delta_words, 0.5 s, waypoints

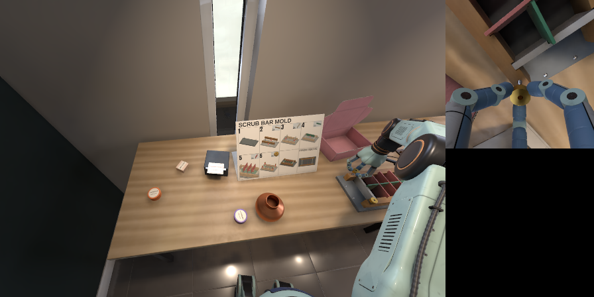R 623 655 417, 0 100 -1, -84 0 -54, 20, tips 0 -18 146, 16 9 146, -16 9 146. Base. Head 8 50. Camera 746, 0 77 64, 100 0 0

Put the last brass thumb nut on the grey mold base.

R right 3 down 12 near 1 ccw 2 close 15t500506497i492496496m506497497 B500500500
